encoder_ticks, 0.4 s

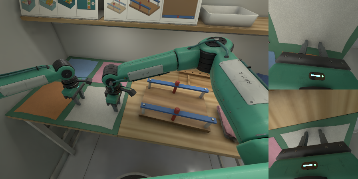R joints 95 12 -104 100 -88 76 15, 504 47 15, 1 0 -100, -96 29 -1, 38. L joints 86 50 -94 106 86 -84 -51, 565 252 14, 0 0 -100, -96 29 0, 38. Torso joints 544. Base. Head -6 46. Camera 135 -7 516, 69 -7 -72, -10 -99 0
3131,2180,860,3191,1045,2911,2217,38,3025,2622,982,3256,3021,1094,1472,38,544,0,0,2048,1983,2569

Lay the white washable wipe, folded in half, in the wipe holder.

3125,2179,857,3186,1042,2908,2213,35,3023,2621,980,3254,3018,1095,1472,34,543,0,0,2048,1984,2569
